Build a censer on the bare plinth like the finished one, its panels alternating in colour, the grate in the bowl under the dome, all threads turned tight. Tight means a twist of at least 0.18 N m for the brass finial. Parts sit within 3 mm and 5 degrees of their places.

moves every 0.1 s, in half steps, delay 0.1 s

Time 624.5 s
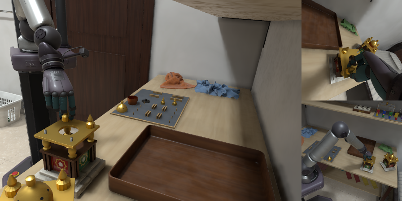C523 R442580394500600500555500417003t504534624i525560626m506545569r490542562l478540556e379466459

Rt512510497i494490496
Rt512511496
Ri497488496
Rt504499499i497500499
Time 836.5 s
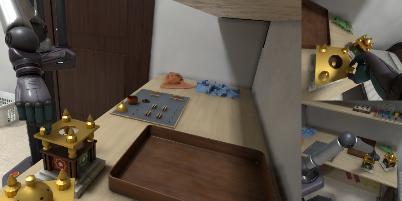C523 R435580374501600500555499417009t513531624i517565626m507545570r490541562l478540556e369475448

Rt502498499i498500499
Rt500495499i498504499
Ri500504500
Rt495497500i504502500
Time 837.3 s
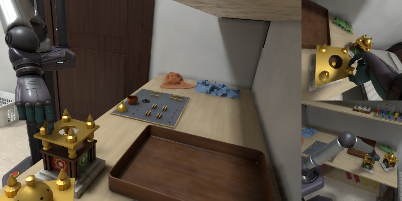C523 R435580375501600500555500417010t501530624i529564626m507545570r490541562l478540556e369475448

Rt504511499i498490498
Rt509513499i493487497
Rt511508499i494490497
Ri495491497
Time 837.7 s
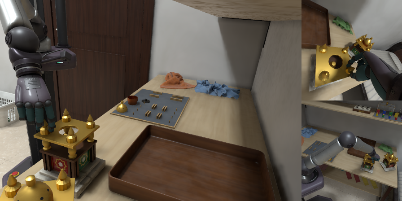C523 R435580375501600500555499417000t502537624i528559626m507545570r490541562l478540556e369475448

Rt511506499i495492497
Rt510507498i494492496
Rt511508498i494491496
Rt511509497i494490496
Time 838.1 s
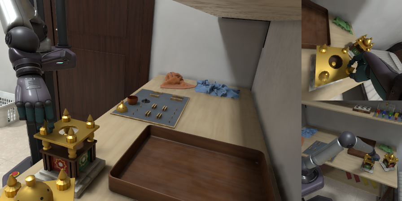C523 R435580375501600500555499417004t506534624i524562626m507545570r490541562l478540556e369475448

Rt511510496i494489496
Rt511511496
Ri497488496
Rt504512496
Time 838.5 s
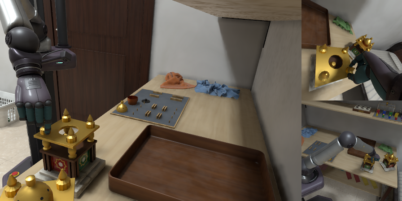C523 R435580374501600500555499417008t512531624i517564626m507545570r490541562l478540556e369475448

Rt502507498i499493498
Rt501498499i499501499
Rt501495500i499505500
hold
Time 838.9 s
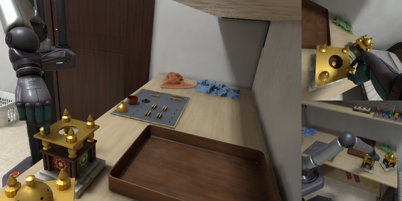C523 R435580375501600500555499417012t514529624i515567625m507545570r490541562l478540556e369475448

hold
Ri500501500
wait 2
Rt501499500i500499500m500499503r500500502l500500501
Rm499499504r500499503l500500502
Rr500499503
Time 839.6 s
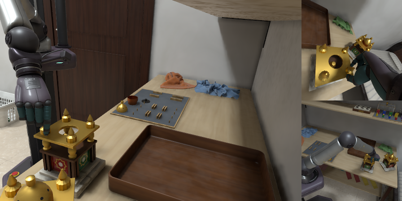C523 R435580375501600500555500417016t514526624i515569626m507544571r490541563l478540556e369475448

R500500500
R500502500500502502500m500500501l500500501
R500504500
R500506502l500499501
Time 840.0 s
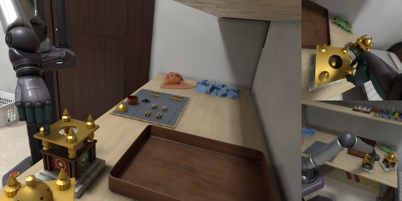C523 R435581374500600500555500416016t515525624i515569626m506544573r490540566l478540558e370476448

Rl501499501
Rl501499501
hold
hold
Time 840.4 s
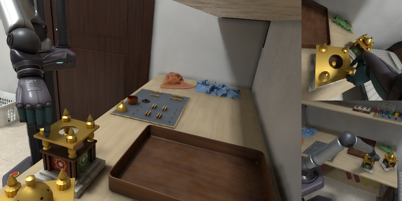C523 R436581374500600500555500416016t515525624i515569626m506544574r490540566l479539559e370476448

Rt500504500i500494500
hold
Rt500504500i500494500
Rt500504500i500499499
Rt501500500i500496499
Rt500504499i501492498m500500499r500500499l500500499
Rt501508498i502487497m500500497r500500497l500500497
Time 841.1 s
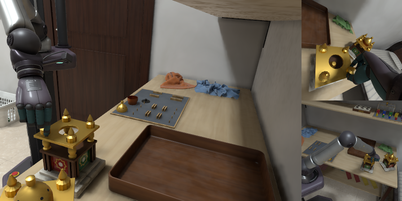C523 R436581374500600500555500416010t515529624i515565626m506544574r490540566l479539559e370476448

Rt500510497i502486496
Rm500500497r500500497
R498498502m500500497r500500497l501501498
Rm500500497l501501498
Rm500500497r500500497l501501498
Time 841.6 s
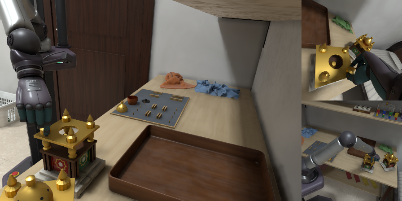C523 R436581374500600500555500416009t515530624i515563626m506544569r490540562l479540556e371476448

Rm500500497r500500497l500500498
hold
Rm500500497r500501497l500500498
hold
Rm500500497l500501498
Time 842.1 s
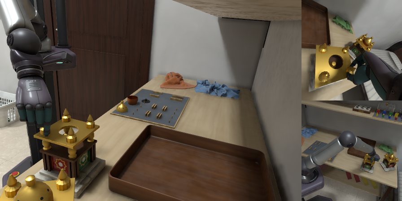C523 R436581374500600500555500416009t515530624i515563626m506544565r490541557l479540552e371476448

hold
Rm500501498r499501499
hold
hold
Rr500502499l500501500
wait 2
Rt501509498i502491498m500500501r500499501l500500501
Rt500498500i500502500m500500502r500499502l500499502
Rt499495500i500505500m500500503r500499503
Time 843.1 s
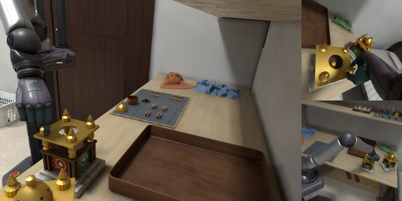C523 R436581374500600500555500416010t515530624i515564626m506545563r490542556l478542552e371476448

Rt495496500i505503500l501499502
Rt489500500i510500500m500500502r500499502
Rt486505500i514495500m500499502l501500502
Rt488507500i511493500r500500502
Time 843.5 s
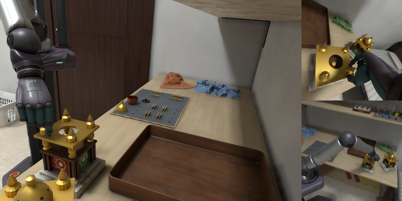C523 R436581374500600500555500416013t505527624i525566626m506545566r490541559l479541554e370476448

Rt496509500i504492499m500500502l500500501
Rt504511499i497489498r500500501
Rt510513498i493487496l500500501
Rt511508499i494490497
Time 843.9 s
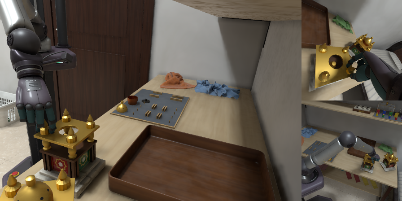C523 R436581374500600500555500416001t502536624i529558625m506545568r490541561l478541555e370476448

Rm500500501r500500501
Rt511507499i495492497
Rt511507498i494491496
Rt512508497i494491496
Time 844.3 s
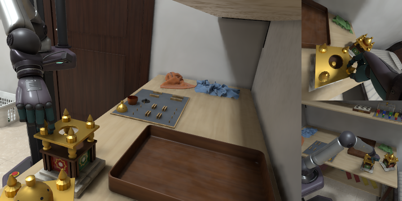C523 R436581374500600500555500416003t504534624i526559626m506545569r490541562l478541556e370476448

Rt512509497i494490496
Rt512511497i495490496
Rt511512496i495489496
Rt510513496
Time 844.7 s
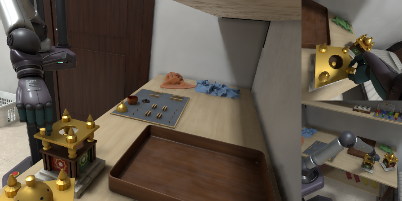C523 R436581374500600500555500416009t511530624i518563626m506545569r490541562l478541556e370476448

Rt504499500i496500500
Rt502497500i498503500
Rt501496500i499504500
Rt498497499i503503499
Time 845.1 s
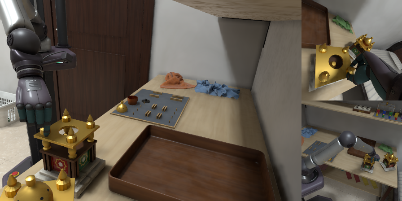C523 R436581374500600500555500416013t515527624i515566626m506545569r490541562l478541556e370476448

Rt492499500i509500500
Rt487504500i513496500
Rt486507500i513493500
Rt492508499i507493499
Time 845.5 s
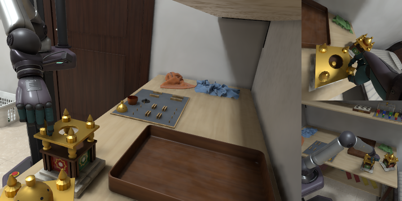C523 R436581374500600500555500416011t503529624i528564626m506545569r490541562l478541556e370476448

Rt501510499i499491498
Rt508512499i494488497
Rt510512499i493487497
Rt511507499i495491497
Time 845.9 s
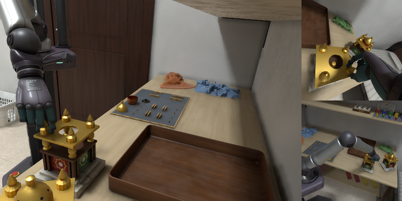C523 R436581374500600500555500416001t502535624i528558625m506545569r490541562l478541556e370476448

Ri495491497
Rt511507498i494491496
Rt512508498i494491496
Rt512509497i494491496
